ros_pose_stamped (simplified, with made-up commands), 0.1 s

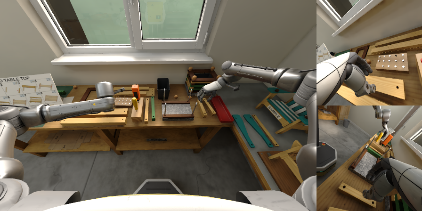R 663 -337 122, -2 1 -100, -1 100 1, 35, tips 14 25 134, 25 76 136, 6 76 135, -11 77 131. L 624 317 123, 0 0 -100, -77 -63 0, 35, tips 14 -25 134, 25 -76 135, 7 -76 135, -11 -77 132. Base. Head 0 49. Camera 135 0 670, 66 0 -75, 0 -100 0
right_pose: {position: {x: 0.6634, y: -0.3366, z: 0.1220}, orientation: {x: 0.003, y: -1.000, z: -0.004, w: 0.009}}
right_gripper: {position: 0.0351}
right_thumb: {thumb_x: 0.0143, thumb_y: 0.0250, thumb_z: 0.1343}
right_index: {index_x: 0.0246, index_y: 0.0763, index_z: 0.1357}
right_middle: {middle_x: 0.0064, middle_y: 0.0763, middle_z: 0.1348}
right_ring: {ring_x: -0.0108, ring_y: 0.0766, ring_z: 0.1315}
left_pose: {position: {x: 0.6240, y: 0.3170, z: 0.1230}, orientation: {x: 0.904, y: -0.428, z: -0.001, w: 0.001}}
left_gripper: {position: 0.0349}
left_thumb: {thumb_x: 0.0144, thumb_y: -0.0252, thumb_z: 0.1339}
left_index: {index_x: 0.0246, index_y: -0.0763, index_z: 0.1353}
left_middle: {middle_x: 0.0068, middle_y: -0.0763, middle_z: 0.1354}
left_ring: {ring_x: -0.0111, ring_y: -0.0770, ring_z: 0.1315}
base: {forward: 0.0000, left: 0.0000, turn_left: 0.000}
head: {pan: 0.000, tilt: 0.849}

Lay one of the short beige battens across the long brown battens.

right_pose: {position: {x: 0.6676, y: -0.3469, z: 0.1018}, orientation: {x: 0.044, y: -0.999, z: -0.002, w: 0.001}}
right_gripper: {position: 0.0350}
right_thumb: {thumb_x: 0.0147, thumb_y: 0.0251, thumb_z: 0.1343}
right_middle: {middle_x: 0.0063, middle_y: 0.0758, middle_z: 0.1348}
right_ring: {ring_x: -0.0108, ring_y: 0.0767, ring_z: 0.1315}
left_pose: {position: {x: 0.6238, y: 0.3168, z: 0.1231}, orientation: {x: 0.904, y: -0.428, z: -0.001, w: 0.001}}
left_gripper: {position: 0.0347}
left_thumb: {thumb_x: 0.0147, thumb_y: -0.0251, thumb_z: 0.1339}
left_ring: {ring_x: -0.0118, ring_y: -0.0776, ring_z: 0.1315}
base: {forward: 0.0001, left: 0.0002, turn_left: 0.000}
